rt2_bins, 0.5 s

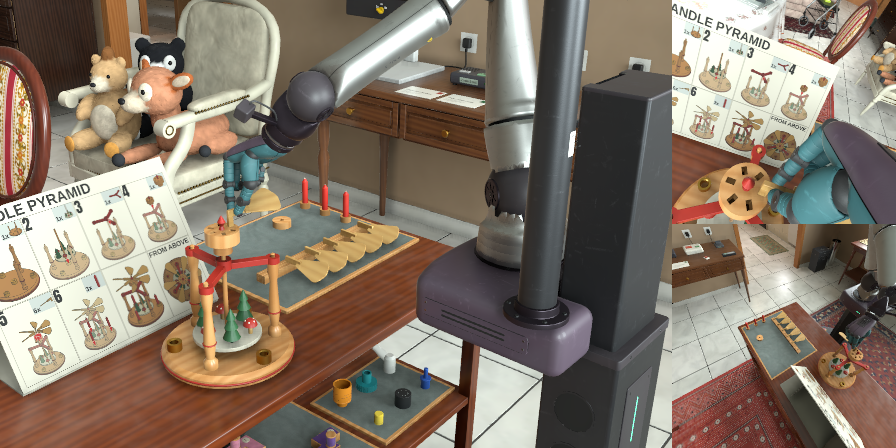R 470 252 268, 1 29 -96, 100 -8 -1, 0, tips 15 37 124, 17 53 126, 6 45 64, -10 42 57, -21 41 52. Base. Camera -508 1060 790, 62 -67 -40, -73 -68 1

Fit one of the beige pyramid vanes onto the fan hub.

0 127 128 121 127 128 126 255 128 128 128 128 128 128 128 128 128 128 128 128 128 128 128 128 128 128
